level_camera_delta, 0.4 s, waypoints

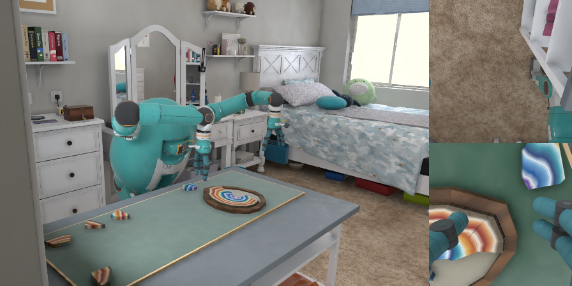R -40 487 1393, -2 100 -3, -32 2 95, 59, tips 0 -39 145, 12 37 147, -12 38 147. L 307 465 1785, 0 100 0, -70 0 -72, 126, tips 0 75 145, 12 -74 147, -12 -74 147. Base. Camera 575, 1 25 97, 100 -2 0

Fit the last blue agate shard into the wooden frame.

R450500533505458498501t500499500i500500500m500500500 L500500500500500500500 B500500500
